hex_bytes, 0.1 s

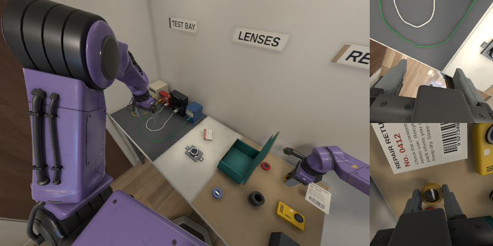R 489 596 199, 1 100 0, -71 1 -70, 42. L -193 450 462, 0 100 0, 90 0 -43, 94. Base. Camera 657, 0 73 68, 100 0 0

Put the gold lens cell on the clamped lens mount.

8027FD69E8067FF8B4AE4800800800800800800000800800800
